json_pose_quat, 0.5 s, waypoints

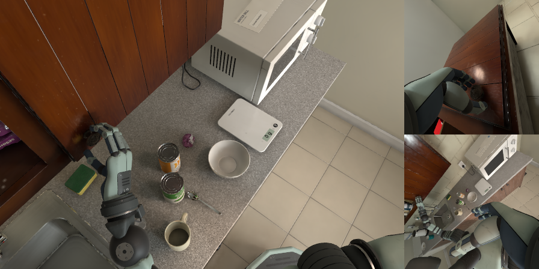R 262 -92 720, -41 88 -23, 66 11 -75, 81, tips 13 -10 103, 18 89 104, 3 90 105, -11 90 102. L 349 644 526, 76 65 2, -49 59 -65, 48, tips 13 -9 105, 18 -69 106, 3 -70 105, -10 -70 102. Camera 63 488 1020, 49 -8 -87, -13 -99 2
{"right": {"position": [0.262, -0.092, 0.720], "rotation": [0.615, -0.662, -0.421, -0.081], "gripper": 0.081, "thumb": [0.013, -0.010, 0.103], "index": [0.018, 0.089, 0.104], "middle": [0.003, 0.090, 0.105], "ring": [-0.011, 0.090, 0.102]}, "left": {"position": [0.349, 0.644, 0.526], "rotation": [0.713, -0.455, 0.534, 0.000], "gripper": 0.048, "thumb": [0.013, -0.009, 0.105], "index": [0.018, -0.069, 0.106], "middle": [0.003, -0.070, 0.105], "ring": [-0.010, -0.070, 0.102]}}

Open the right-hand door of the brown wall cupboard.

{"right": {"position": [0.261, -0.093, 0.720], "rotation": [0.615, -0.662, -0.422, -0.081]}, "left": {"position": [0.355, 0.647, 0.527], "rotation": [0.716, -0.457, 0.528, -0.003], "gripper": 0.012, "thumb": [0.013, -0.025, 0.104], "index": [0.018, -0.056, 0.105], "middle": [0.003, -0.056, 0.105], "ring": [-0.010, -0.056, 0.102]}}
